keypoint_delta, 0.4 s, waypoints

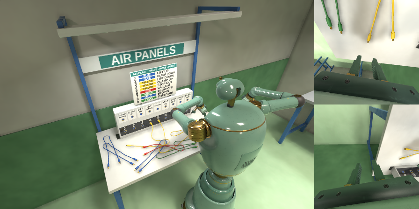R 759 872 1251, -29 91 31, -76 -1 -65, 31. L 415 937 1201, 42 90 12, -29 0 96, 32. Base. Camera 1079, -2 55 83, 100 4 0

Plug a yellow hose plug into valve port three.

R499500500 L500628500500500500500500500 B500500500
